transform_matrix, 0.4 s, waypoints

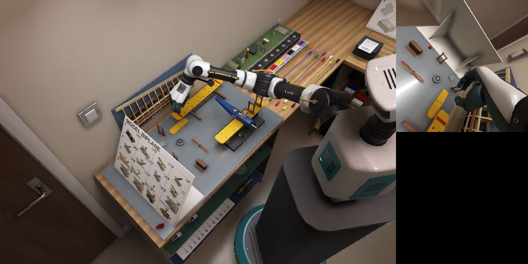R 497 -514 1038, 16 -8 -98, 67 74 4, 21, tips 15 29 124, 23 65 125, 6 65 125, -10 40 66, -22 39 59. Base. Camera 497 345 2071, -5 -56 -82, -99 15 -4
matrix: -0.723 0.673 0.155 0.497 0.670 0.738 -0.083 -0.514 -0.170 0.044 -0.984 1.038; gripper: 0.021; thumb: 0.015 0.029 0.124; index: 0.023 0.065 0.125; middle: 0.006 0.065 0.125; ring: -0.010 0.040 0.066; little: -0.022 0.039 0.059
base: 0.000 0.000 0.000

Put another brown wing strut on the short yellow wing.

matrix: -0.724 0.673 0.153 0.497 0.670 0.738 -0.081 -0.513 -0.167 0.044 -0.985 1.038; thumb: 0.015 0.028 0.124; little: -0.021 0.039 0.059
base: 0.046 -0.011 0.127
